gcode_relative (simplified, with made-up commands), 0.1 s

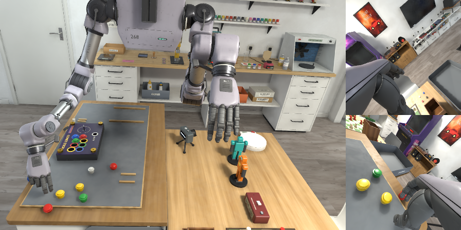R 486 -341 954, 0 0 -100, 85 52 0, 41, tips 15 19 124, 23 75 125, 5 75 126, -11 40 66, -27 38 59. L 590 256 1363, 0 0 -100, -100 0 0, 96, tips 15 12 123, 26 -105 124, 5 -106 125, -16 -106 122, -40 -102 103. Base. Camera 1200 157 1723, -87 -2 -48, -6 100 7

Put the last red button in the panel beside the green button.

T1 G91 G1 X0.0 Y0.0 Z0.0 A0.0 B0.0 C0.0 S40.6
M100 (base) 0.6 -4.8 1.4
